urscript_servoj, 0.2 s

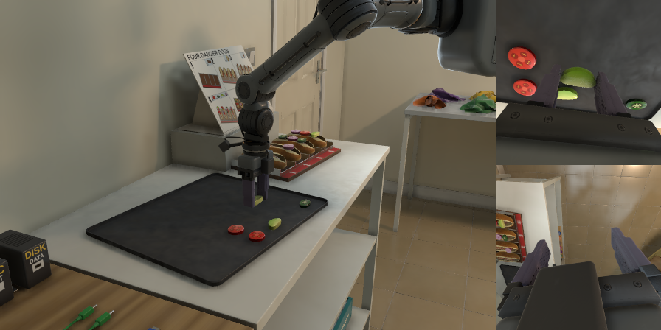R joints 160 26 -127 113 -68 56 -164, 392 -158 523, 0 0 -100, -50 -87 0, 94. L joints 84 126 -123 97 -52 -1 -81, 37 673 60, 0 0 -100, 63 -77 0, 51. Torso joints 638. Base. Camera -1037 1004 529, 91 -26 -32, -28 -96 0
servoj([2.7960, 0.4572, -2.2237, 1.9674, -1.1859, 0.9728, -2.8539]) # right
rq_move(0) # right
servoj([1.4605, 2.2013, -2.1503, 1.6928, -0.8989, -0.0116, -1.4163]) # left
rq_move(117) # left
set_torso([0.638])
set_base([0.000, 0.000, 0.0000])

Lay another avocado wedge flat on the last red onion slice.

servoj([1.4647, 2.1703, -2.0791, 1.7877, -0.9740, -0.0631, -1.3019]) # left
rq_move(120) # left
set_base([0.000, 0.000, 0.0001])
